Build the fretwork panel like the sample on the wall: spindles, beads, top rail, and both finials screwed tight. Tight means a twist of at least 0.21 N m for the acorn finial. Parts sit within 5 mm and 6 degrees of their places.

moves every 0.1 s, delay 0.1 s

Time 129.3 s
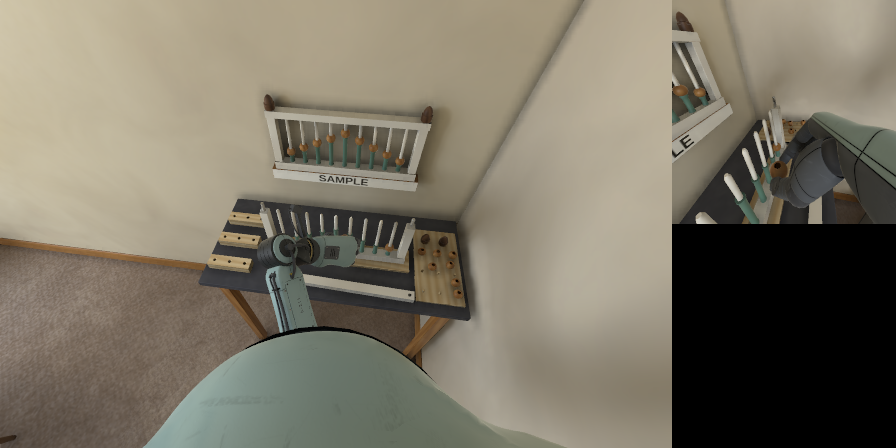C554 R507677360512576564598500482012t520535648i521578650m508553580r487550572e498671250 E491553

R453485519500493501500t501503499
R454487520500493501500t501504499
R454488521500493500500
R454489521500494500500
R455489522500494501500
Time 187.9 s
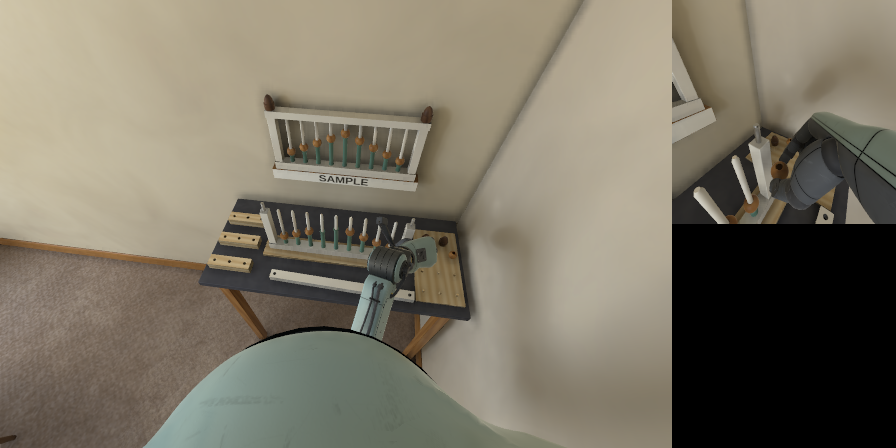C554 R556682358495582558599499510013t519533648i521577650m508553581r487550572e505672244 E491553

R453483510500509501500
R452484513500508501500
R450485515499508501500
R450487516499507501500
R450488518499506501500
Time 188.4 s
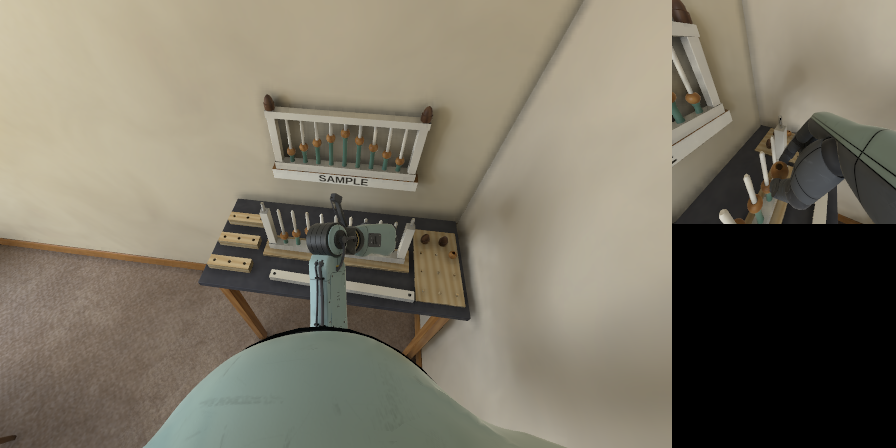C554 R530672363505582558600499492013t519533648i521577650m508553581r487550572e501671255 E491553

R451490519499506501500
R451490520500506500500
R452491521500505500500
R454492521500503501500
R465497517499502501500
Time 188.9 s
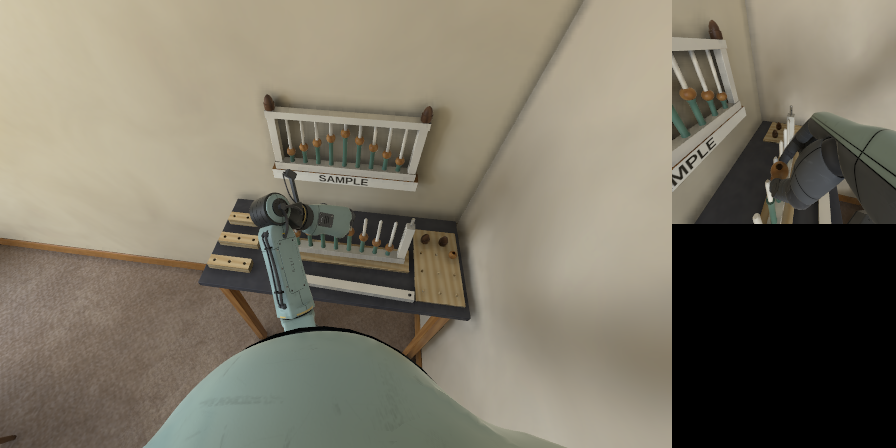C554 R503666373512582556598499479013t519533648i521577650m508553581r487550572e490665273 E491553

R478502511
R489502505500501501500
Rt501505499i500497499m500500499
R500500500500499500500t501504500
Rm500500501
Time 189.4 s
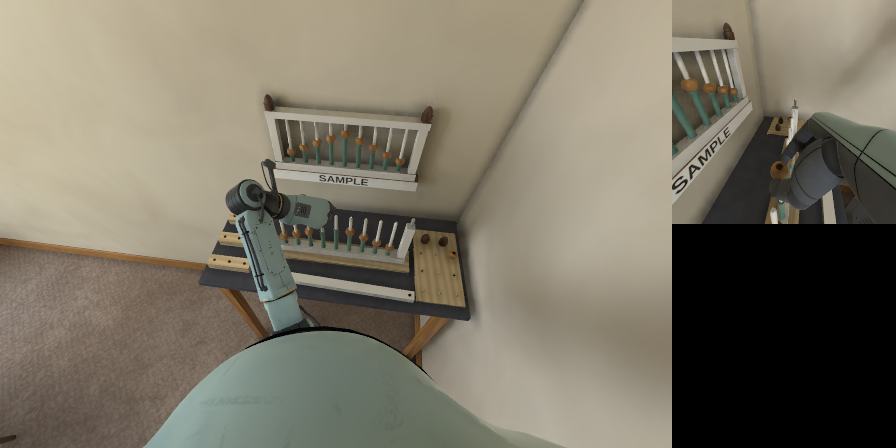C554 R492666378514582556597500476013t519533648i521577650m508553581r487550572e484661280 E491553

Rr500500501
R500504500
R501510500
R501513500
R500515500
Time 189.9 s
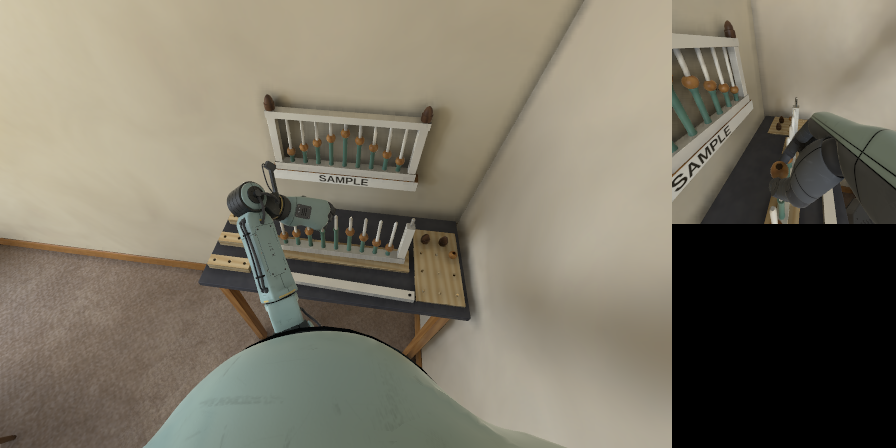C554 R492668378513582556597500477013t520533649i521578650m508552581r487550573e484662279 E491553

R500520500
R500526500
R500530500
R500532499
R500526500
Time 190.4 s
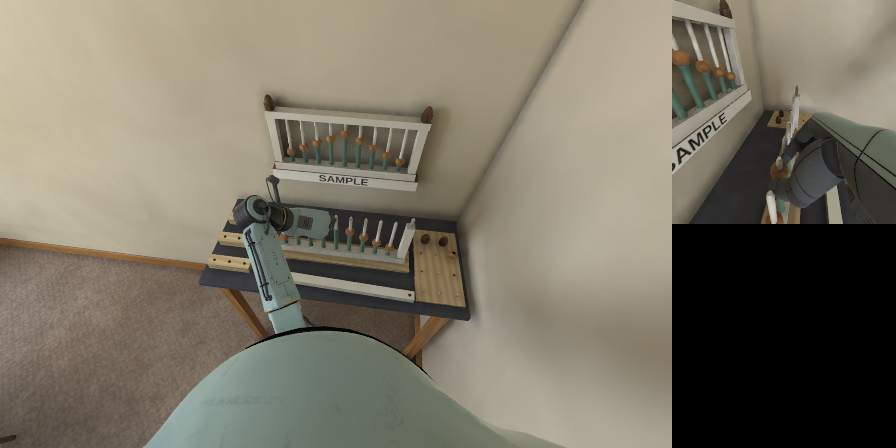C554 R492680378514582556597500477013t520533649i521578650m508552581r487550573e486664275 E491553

R500518500
R500509499
hold
hold
R500500500t500503499i500497500
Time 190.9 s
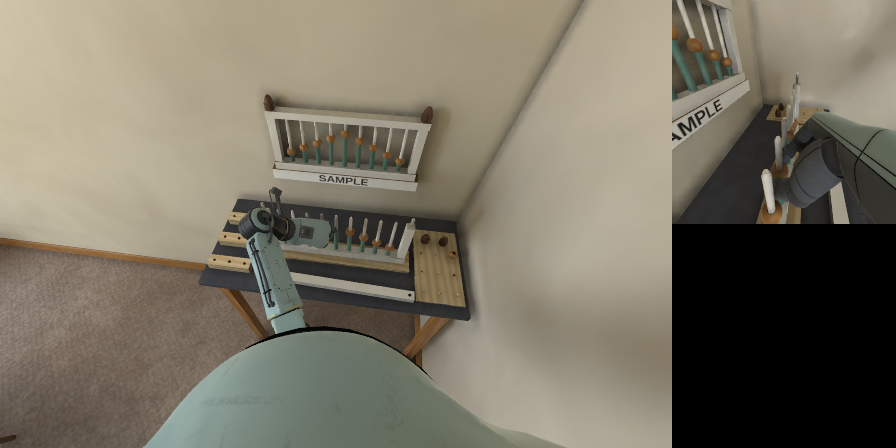C554 R492689378513582556597500477013t520533649i521578650m508552581r487550573e487665273 E491553

R500501501t500501500i500499500
Rt500499500i500500499
Ri500500499
Rt500499500i500501500
R500500497
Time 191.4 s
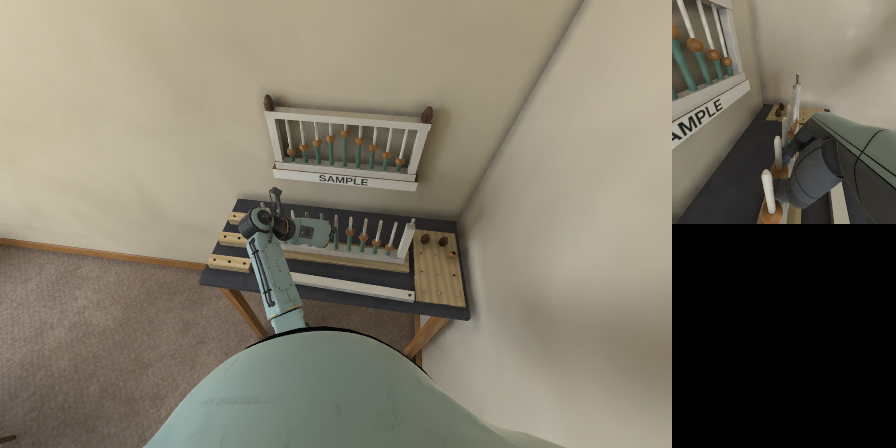C554 R492689378513582556597500477015t520532649i520579649m508553582r487550573e487665273 E491553

R497499484
R494497471m500500501r500500501
R498498472m500499504r500499504
R507501480i500501500m500500506r500499505
R522505488500501500500m500500505r500499505
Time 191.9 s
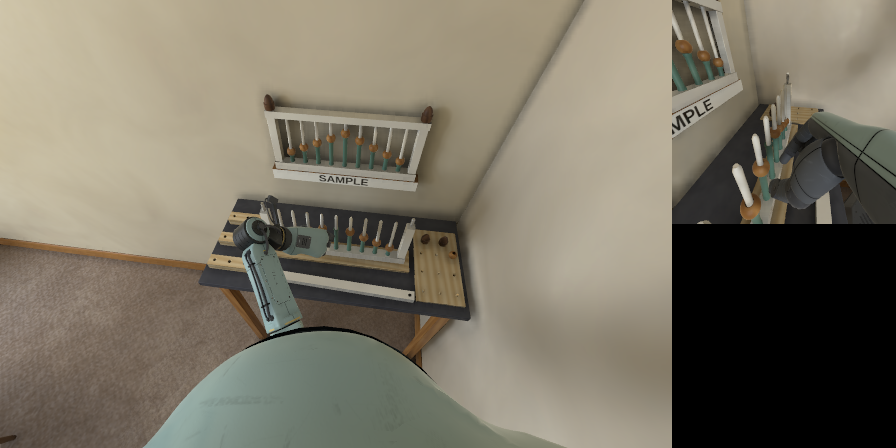C554 R491689369513582556597500477015t520532649i521580650m508552583r487549574e489667266 E491553

R537508493
R546510495501501500500m500500502
R550510494
R551509492501500499500
R552508492501501499500
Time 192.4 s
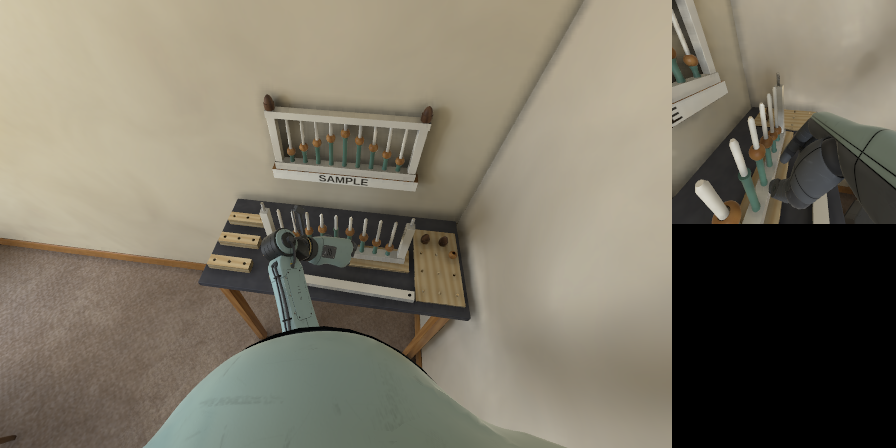C554 R511693364513582556597500476016t520532649i521581650m508552589r487548579e497670256 E491553

R552508493501501499500
R552507492502501499500
R552506491
R552504491502502499500
R552504493502502498500
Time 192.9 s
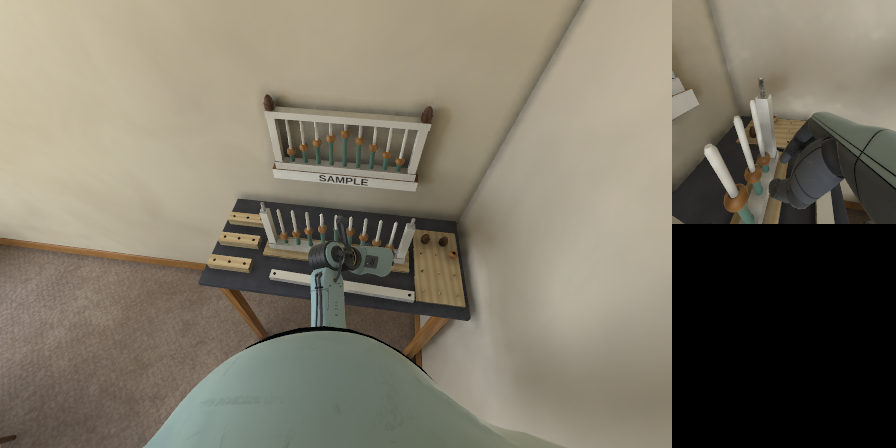C554 R540697360514580558597501476016t520532649i521581650m508552589r487548579e502672247 E491553

R552505496502502498500
R551507501503503498500
R551509506504503498500
R551511510504503498500
R550512512504504498500
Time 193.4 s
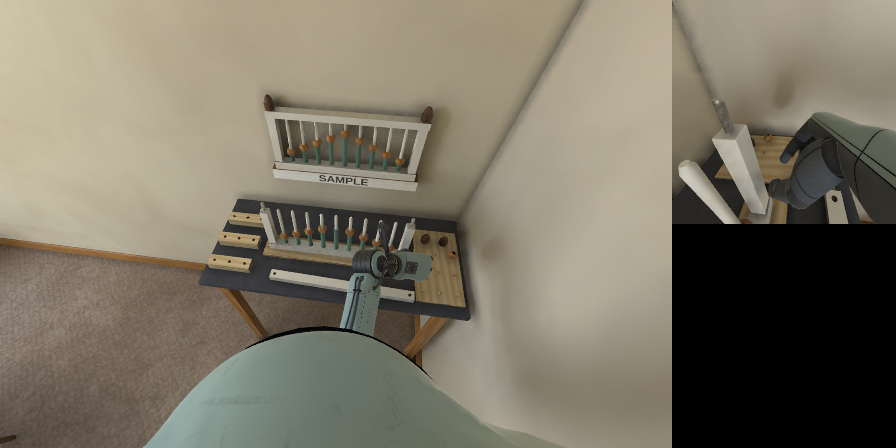C554 R568701359518577561596500472016t520532649i521581650m508552589r487548579e505672248 E491553

R549513514505504498500
R548513516505503498500
R546513517505504498500
R541514517505504498500
R529515512
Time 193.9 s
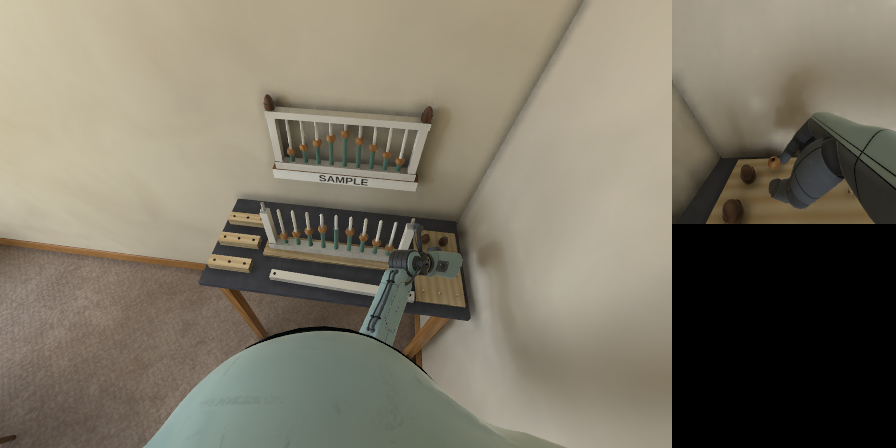C554 R595708368524571566594500466016t520532649i521581650m508552589r487548579e514669260 E491553

R516515507502502499500
R506509503
R501502501
hold
hold
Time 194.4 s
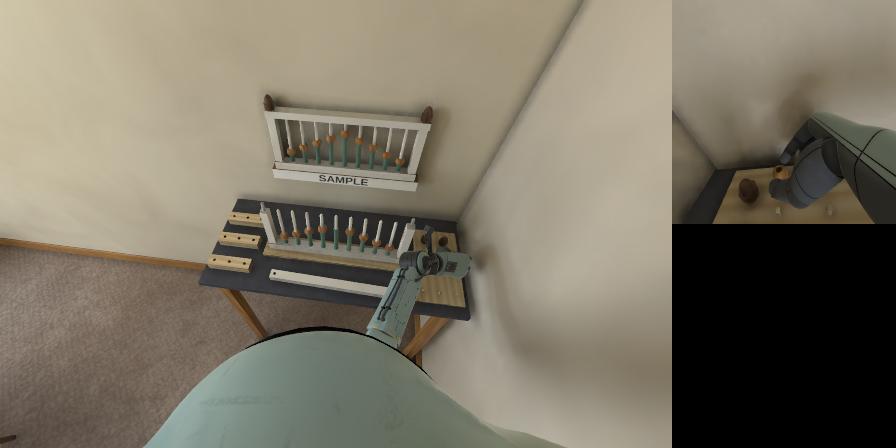C554 R604713371527568568593500463016t520532649i521581650m508552589r487548579e518667266 E491553

R507507502t499498500i499502500
R513513504t500497500i499503500
R512515503i499503500
R507515501t500498500
R502511501
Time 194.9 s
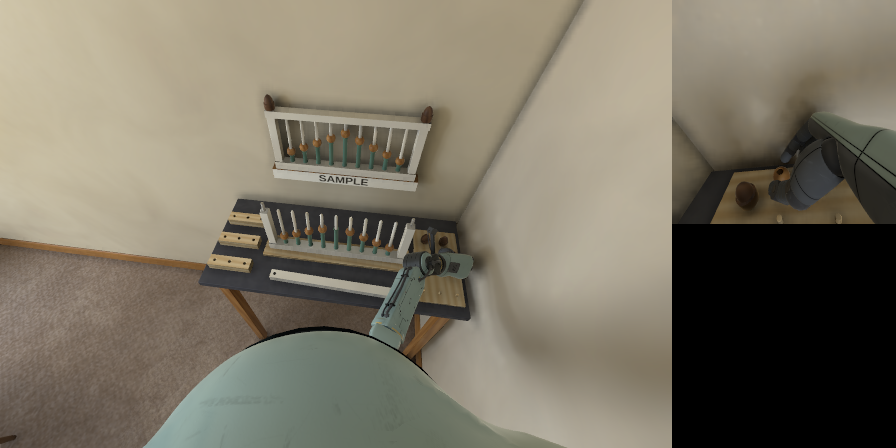C554 R608718373527568568593500463019t520529649i520583650m508552589r487548579e521666269 E491553

R499506500
R499502500
hold
hold
hold
R500501500t500505500i500497500
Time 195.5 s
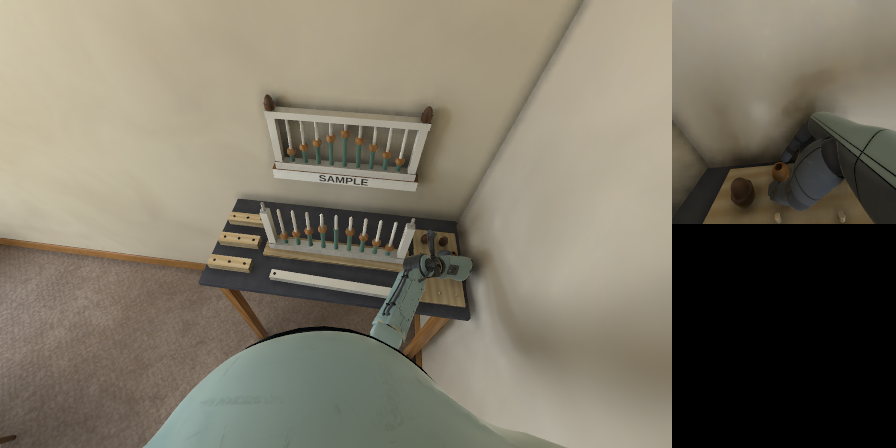C554 R609721373527568568593500463021t519528649i520584650m508552589r487548579e522665270 E491553

Rt500506500i501495500
Rt500506500
Rt500505500i501495500
Rt499500500i500496500
Rt499501499i499500500
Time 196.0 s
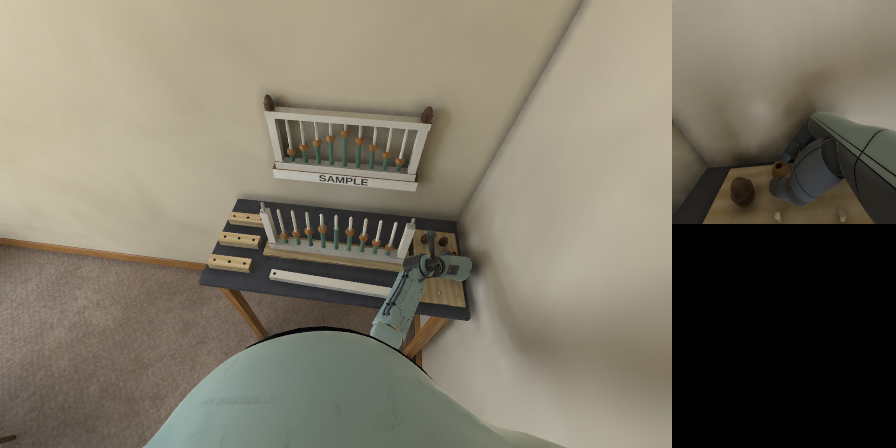C554 R609721373527568568593500463012t520534649i521579650m508552589r487548579e522665270 E491553

Rt500505499i500497499m500500499r500500499
R500498500t500507499i500496499m500500497r500500497
R500486500t500506499m500500496r500500496
R498473499m500500496
R493473496500499500500t500504499m500500496r500501497
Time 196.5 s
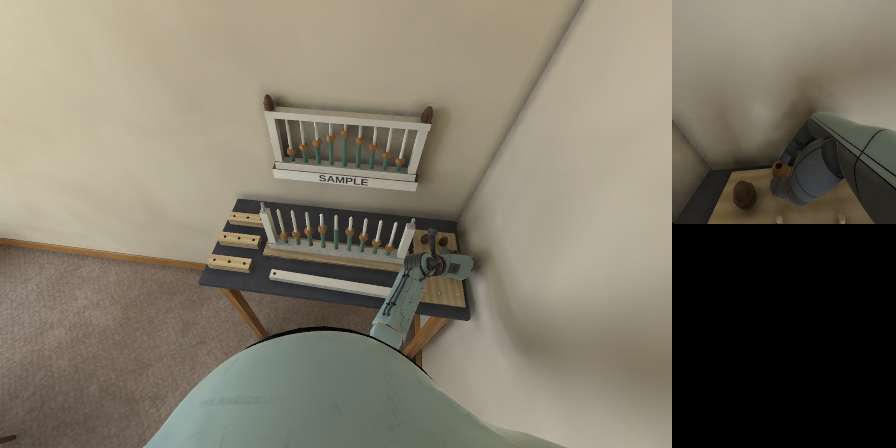C554 R609717373527568568593500463011t520535649i520578650m508552586r487548576e521665269 E491553

R486480493
R475480489500499500500
R465477485500498499500i501496499
R460475484t501505499i501495499m500501499r499500499
R459475485500498500500m500501498r499501498
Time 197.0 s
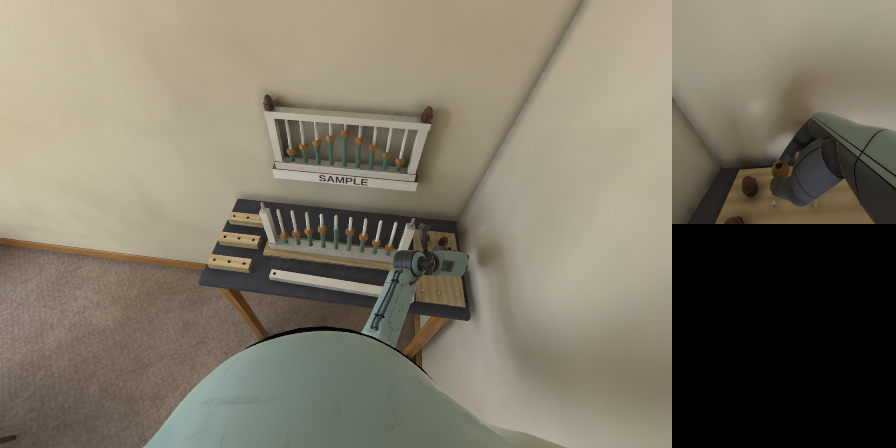C554 R596704367526568568594499466011t519535649i521578650m508552582r487549573e514669260 E491553

R458475487500497500500
R457475489500497500500
R457474491
R457474493501498501500
R456474497501497501500
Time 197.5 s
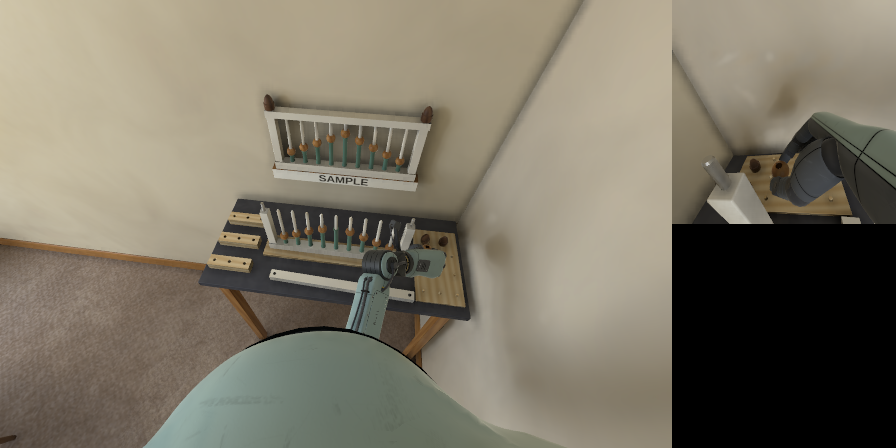C554 R572690360523568569595499469012t520535649i521578650m508553581r486550572e506672247 E491553

R456475500500497500500
R456475503
R455477506500498500500
R454479510
R454480512500497501500
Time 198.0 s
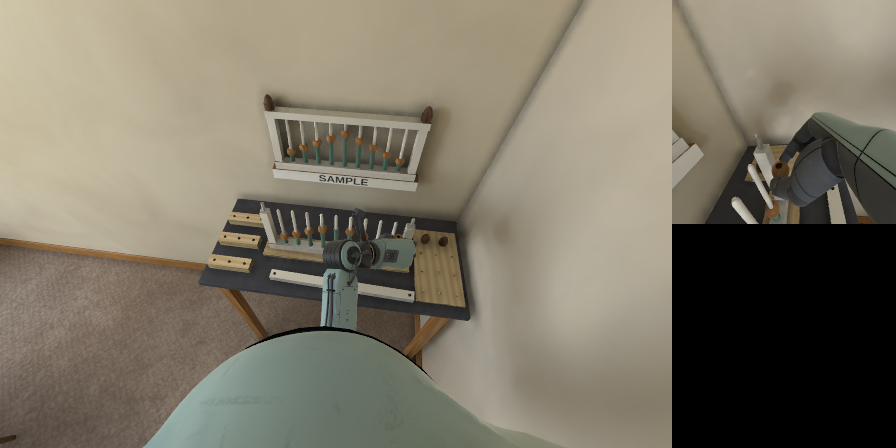C554 R547676360521568570596499472012t520535649i521578650m508553581r486550572e503672245 E491553

R453483514
R453485516500497500500
R453487518500497500500
R453488520500497500500
R454490521500497500500
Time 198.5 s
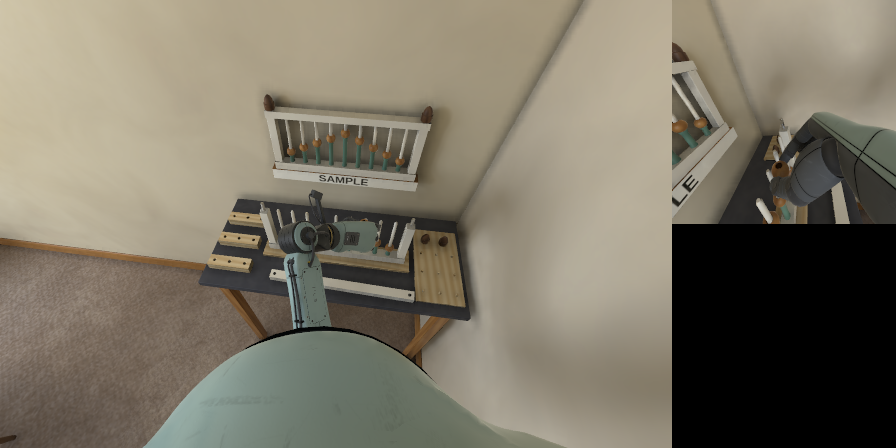C554 R521668368518568571597499477012t520535649i521578650m508553581r486550572e499671255 E491553

R457493520500497501500i500496499
R468498515
R480502510500498500500t501504499
R491502504
Rm500500501r500499501
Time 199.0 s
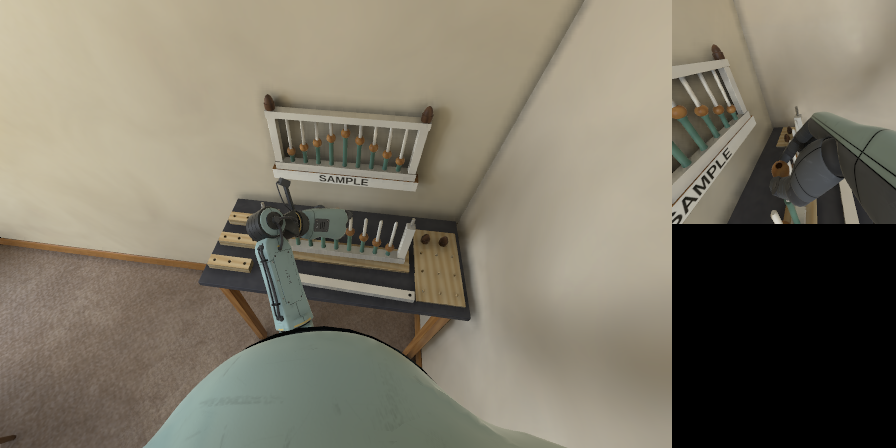C554 R504666376515568572598499480012t520535649i520578650m508553581r486550572e492668266 E491553

hold
hold
R500502502
R499503503
R500505502
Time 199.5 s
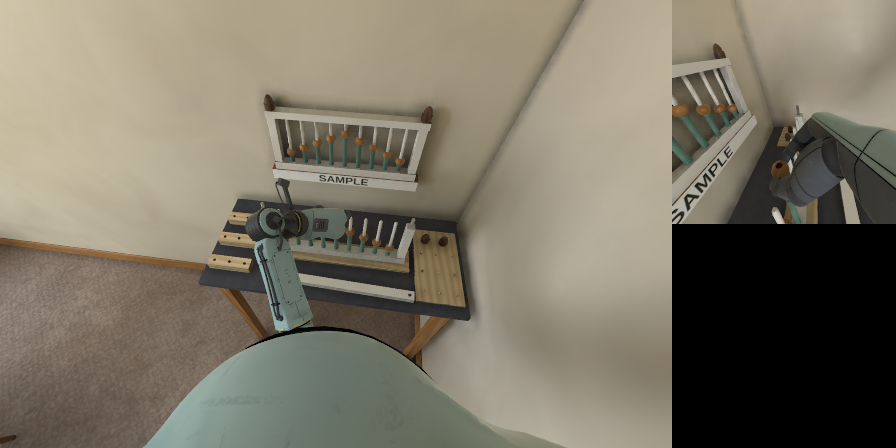C554 R503667377515568572598499480012t520535649i520578650m509553581r486549572e492668266 E491553

R500508500
R500513499
R500517500
R500524500
R500530500
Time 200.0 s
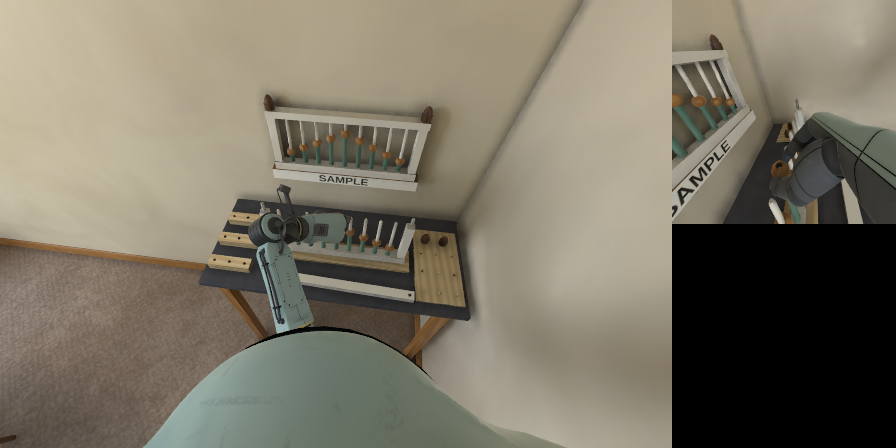C554 R503673377515568572598499480012t520535649i520578650m509553581r486549572e492668264 E491553

R500526500
R500518500
R500509499
R500503499
hold
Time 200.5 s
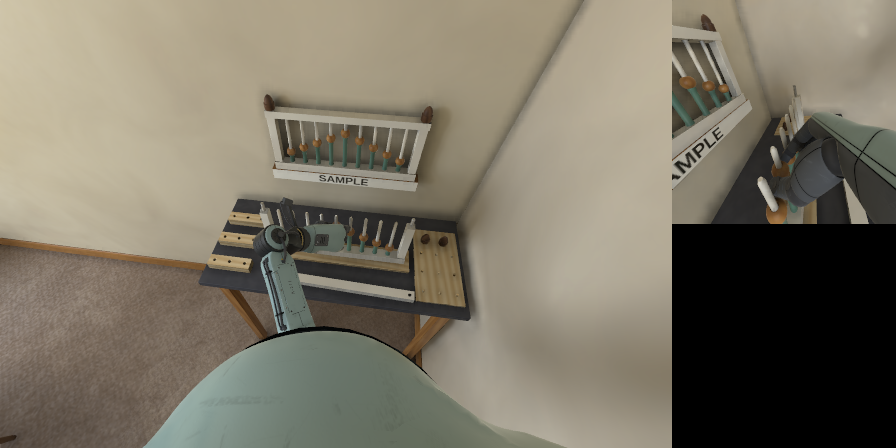C554 R503684377515568572598499480012t520535649i520578650m509553581r486549572e494669261 E491553

hold
R500500500t500502500i500498500
R500501500t500499500i500499500
Ri500501500
Rt500499500
Rt500499500i500501500
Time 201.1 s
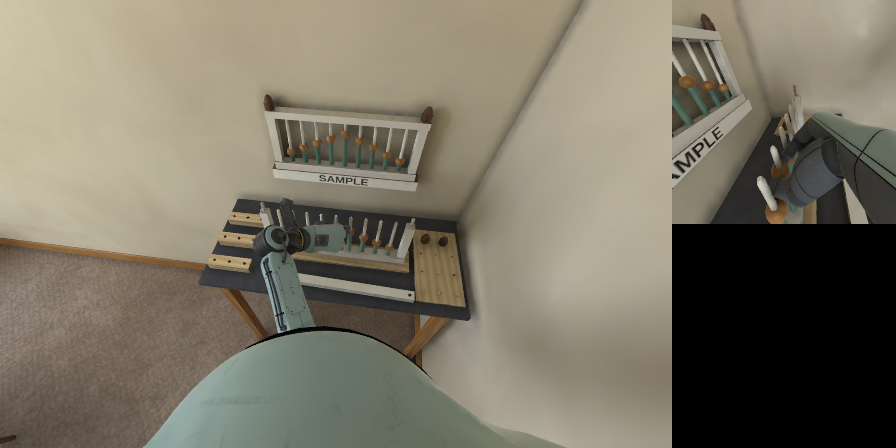C554 R503684377515568572598499480014t520533649i520579650m508553581r486549572e494669261 E491553

R500500498i500502500
R498499488t500499500
R495497477t500499500i500501500m500500502r500500502
R494493471r500499504
R495490470m500500503r500499505
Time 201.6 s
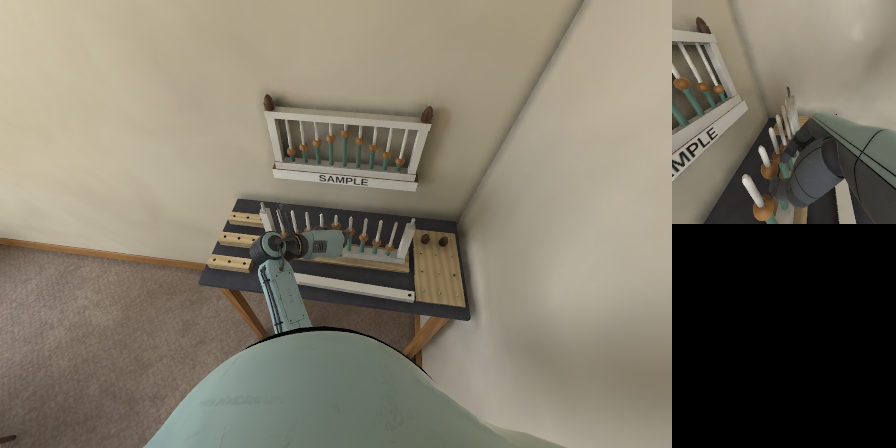C554 R502683370515568572598499481016t520532649i520581650m509553583r486549574e495670256 E491553

R498487474r500499504
R499486480m499500503r501500503
R500491489
Rm500500503r500500501
hold
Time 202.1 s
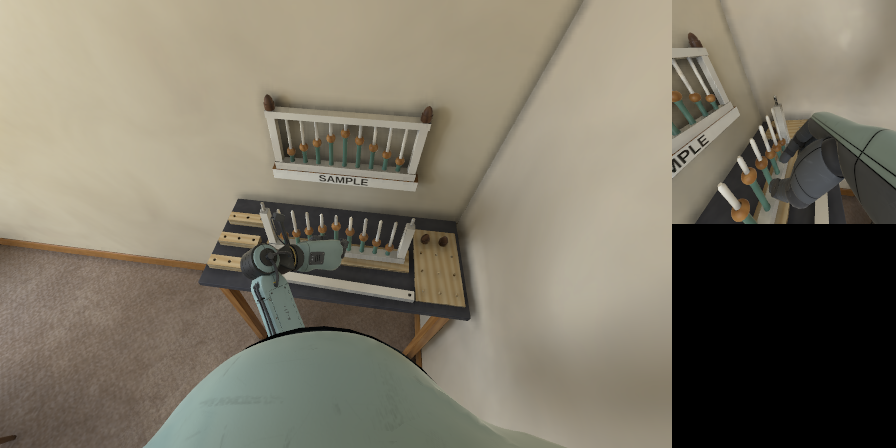C554 R501677359515568572598500481016t520532649i521581650m508553586r487548579e497672249 E491553

Rm500500502
R500500500m500500502
Rt499495501i500506501m499500506
Rt499481502i500521502m499502523
Rt500470502i506534501m498526549
Rt500463498i506530499m500564552
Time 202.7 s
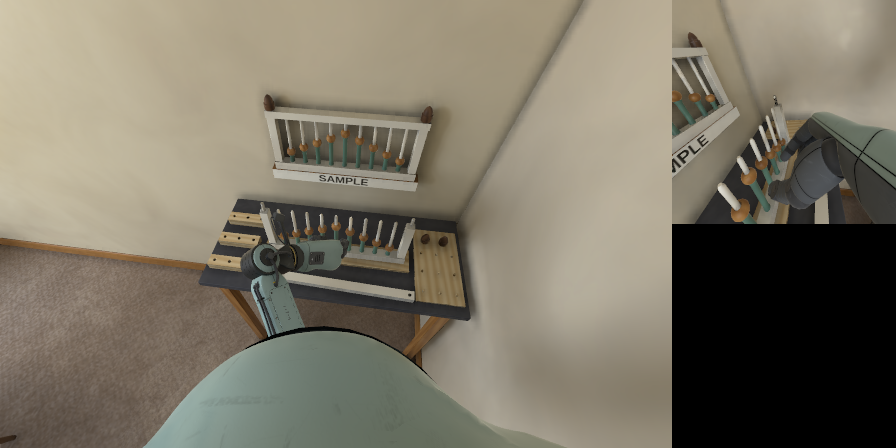C554 R501678359515568572598499480027t519525650i520590652m508552598r486548579e497672249 E491553

Rt501474496i507521496m501561532
Ri506510498m502539508
Rm501518500
Ri502504499
Rt500499500
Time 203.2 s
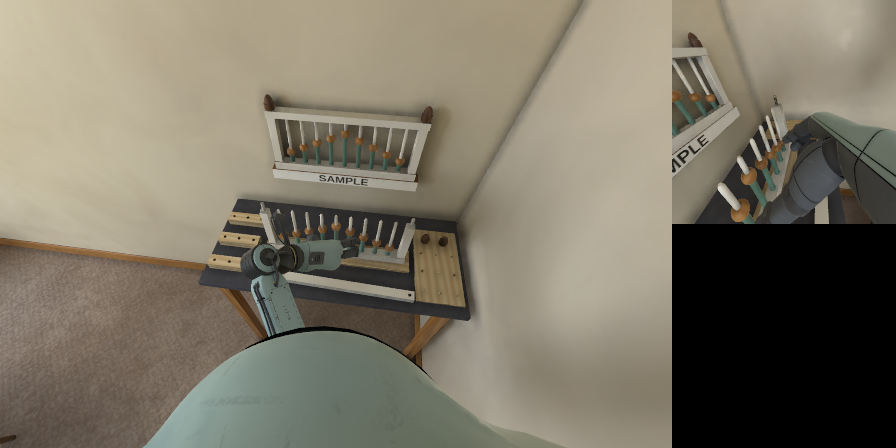C554 R501678359515568572598499480115t520488648i530624650m508620650r486548579e497672249 E491553

R500501500499499500500t500506501i500495501m500497500
R501505498497494498500t500510501i500491501m500493500
R503508496495488496500t500512501i500489500m500490500
R504510495493485495500i500490500m500490500
R504511495492485495500t500506500i500491500m500489500
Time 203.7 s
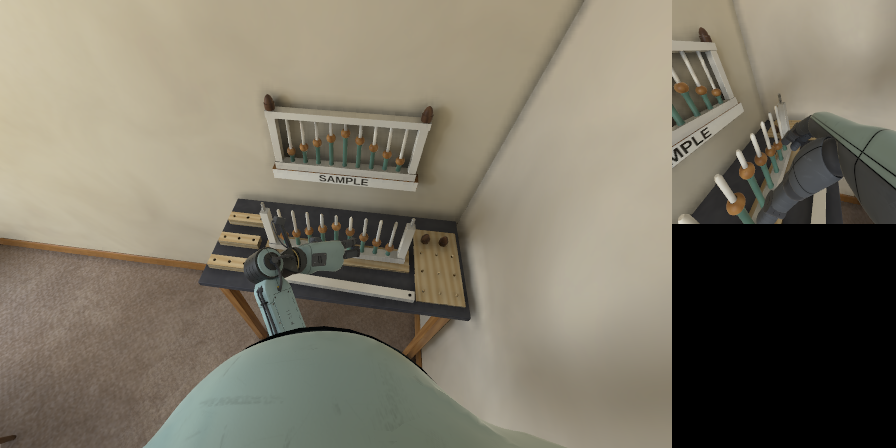C554 R501680358510571570599496490102t520496648i531615650m508618650r486548579e499672245 E491553

R504511496492485495500t500503498i500490500m500489500
R503512497493485495500t499503498i500490500m500489500
R503512496493485495500t499506500i500490500m500490500
R503511495492484495500t500508500i500490500m500490500
R503511496492484495500t500510500i500489500m501489500
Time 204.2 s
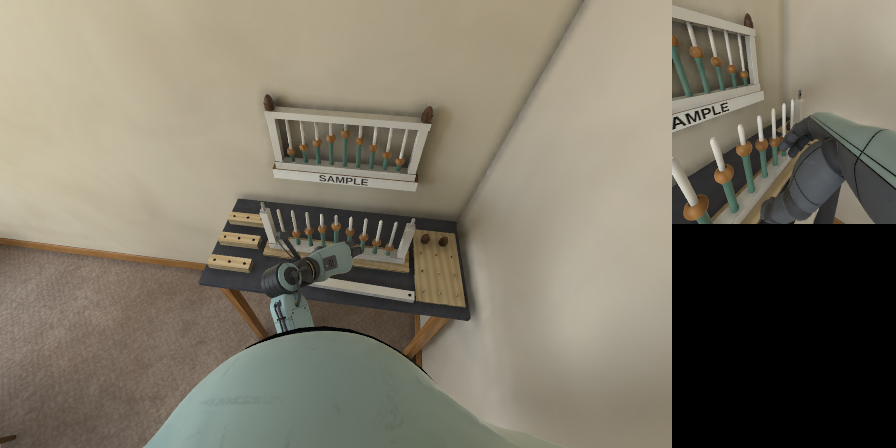C554 R503687355499581559597487521076t519505649i531599650m508600650r486548579e504672235 E491553

R503511496493485495500t500511500i500495500m501495500
R503512496493485495500t500511500i500496500m500495500
R503512496493485495500t500499500m500499500
R503511497493485495500t500502499i500496499m500495499r500500498
R503511496492485495500t500501500i500499500m500499500r500500501
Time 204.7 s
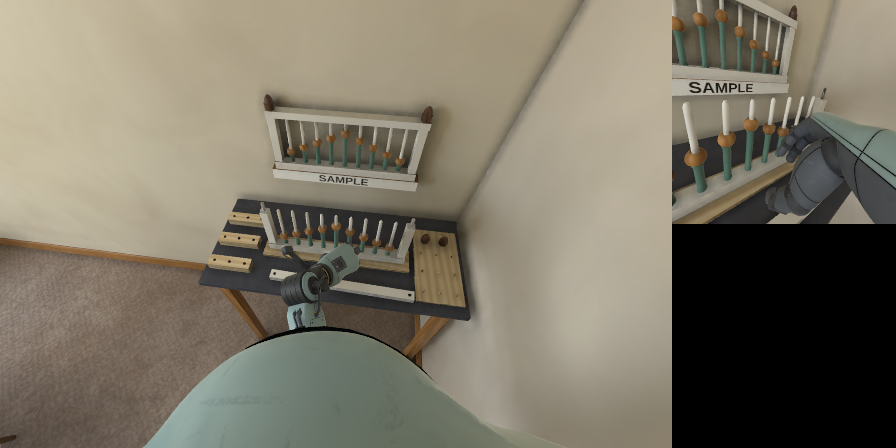C554 R504694353491589545584483551051t519519649i531589650m508590650r486548579e505672227 E491553

R503511496492485494500t500505500r500500501
R502512497493485494500t500505500
R502512497493484495500i500498500m500498500r500500499
R502512496492484495500t500504499m500497499r500500497
R502512496492485495500t500501500i500500499m500500499r501500500
